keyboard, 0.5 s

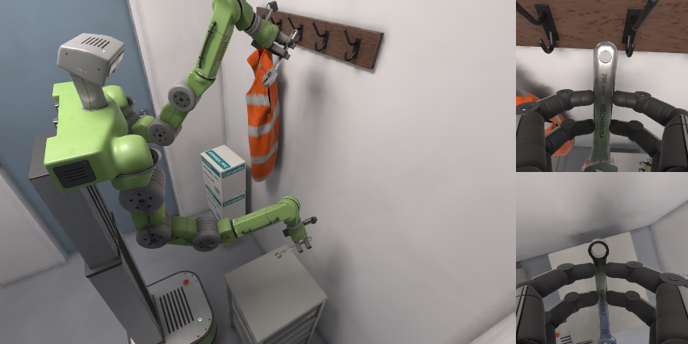R 208 905 666, 33 94 8, 27 -1 -96, 7, tips 18 -13 130, 18 10 130, -18 11 130, -18 -12 131. L 103 211 950, 72 54 44, 52 0 -85, 16, tips 18 17 130, 18 -15 130, -18 -15 130, -18 16 130. Camera 1824, 2 62 79, 100 -2 0

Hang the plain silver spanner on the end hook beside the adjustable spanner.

R> r44 x7 L> r43 x15
